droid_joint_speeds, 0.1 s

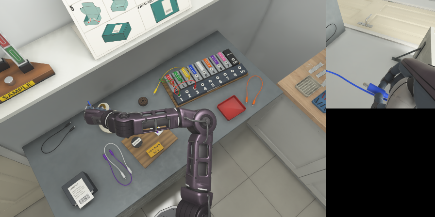R joints 143 69 -121 110 62 -55 -16, 548 -345 453, 61 -62 -49, 72 70 0, 0, tips 14 29 90, 16 47 92, 6 37 53, -8 36 47, -19 35 43. Torso joints 789. Base. Camera 140 -116 1261, 19 -38 -91, -91 -42 -2

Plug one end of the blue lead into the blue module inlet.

[-0.13, -0.01, -0.04, 0.07, 0.19, 0.83, -0.60, 1.00, 0.000, 0.000, 0.000, 0.000, 0.000, 0.000, 0.000, 0.000, 0.000, 0.000, 0.000, 0.000, 0.000, 0.000, 0.000, -0.001, 0.000, 0.000, 0.00]
